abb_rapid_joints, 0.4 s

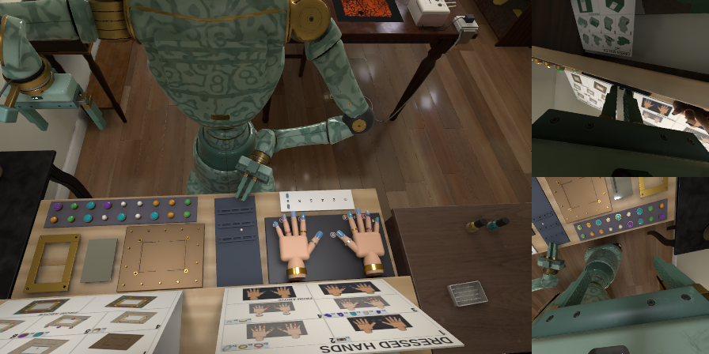R joints 123 68 -86 124 -116 136 -171, 357 -295 1142, -1 1 -100, 1 -100 -1, 110. L joints 46 39 -109 114 -36 -76 128, 386 62 802, 85 -46 -25, 47 88 0, 12. Torso joints 314. Base. Camera 784 75 1682, -47 7 -88, 5 100 5
T_ROB_R: MoveAbsJ [123.0,67.8,-86.0,124.0,-116.1,135.6,-171.2], vmax, fine, tool0;
T_ROB_R: g_MoveTo 110.0;
T_ROB_L: MoveAbsJ [45.6,39.0,-108.8,114.0,-36.0,-76.0,128.3], vmax, fine, tool0;
T_ROB_L: g_MoveTo 12.4;
Set_torso [314.1];
Set_base [0.0,0.0,0.0];

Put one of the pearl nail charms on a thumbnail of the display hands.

T_ROB_L: MoveAbsJ [45.4,38.8,-108.8,113.5,-36.5,-75.9,128.6], vmax, fine, tool0;
Set_base [0.1,0.1,0.0];
